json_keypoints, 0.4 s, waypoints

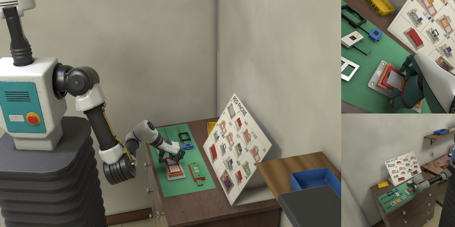R 274 -430 20, 0 -1 -100, 31 -95 1, 27, tips 16 18 107, 16 77 108, 6 44 68, -10 41 61, -21 40 55. Base. Camera -1275 -688 1196, 85 14 -51, 13 -99 -5
{"arm": {"points": [273.5, -429.0, 139.7, 266.5, -407.8, 19.5, 281.2, -452.4, 19.9], "thumb": [15.8, 18.4, 106.5], "index": [15.9, 76.9, 108.3], "middle": [6.4, 43.9, 68.4], "ring": [-9.6, 41.2, 60.9], "little": [-21.2, 39.9, 55.0]}, "base": [0.0, 0.0, 0.000]}

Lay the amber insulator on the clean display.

{"arm": {"points": [398.2, -359.5, 146.1, 391.0, -339.1, 25.9, 406.0, -382.8, 26.4], "thumb": [15.8, 18.4, 106.6], "index": [16.1, 75.2, 107.6], "middle": [6.4, 43.9, 73.3], "ring": [-9.6, 41.2, 65.2], "little": [-21.4, 39.8, 59.2]}, "base": [0.0, -0.1, 0.000]}
